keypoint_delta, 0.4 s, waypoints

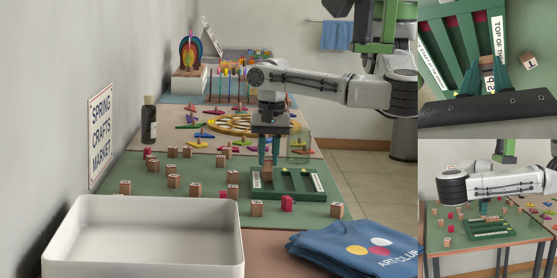R 165 433 1577, 0 100 0, -100 0 1, 24. Base. Camera 508, 1 24 97, 100 -3 0

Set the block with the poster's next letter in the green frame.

R502501498477501500525501501 B500500500
